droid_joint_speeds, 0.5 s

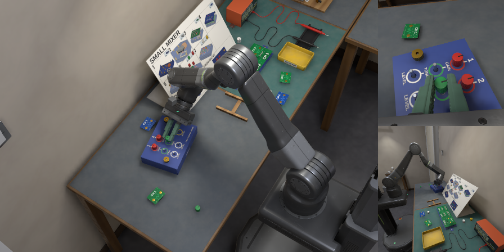R joints 8 53 74 54 72 56, 591 66 88, 1 78 -63, 100 -1 0, 17. Torso joints 450. Base. Camera -75 752 1652, 34 -41 -85, -83 -56 -6

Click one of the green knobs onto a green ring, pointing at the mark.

[0.00, 0.02, 0.00, 0.01, -0.01, -0.02, 1.00, 0.000, 0.000, 0.000, 0.000]
